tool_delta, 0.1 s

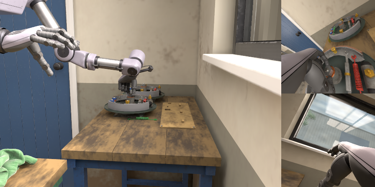R -213 36 698, 72 67 18, 69 -68 -25, 96, tips 15 -12 123, 26 105 124, 5 106 125, -16 106 122, -40 102 103. L -54 262 1288, -1 100 0, 45 0 -89, 18, tips 16 -22 109, 23 -68 110, 5 -43 74, -11 -40 66, -27 -38 60. Base. Camera 346, 0 19 98, 100 0 0

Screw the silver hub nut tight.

R500500500i500500500 L501499500500500500493t500496500i500506500m500500500r500500500l500500500
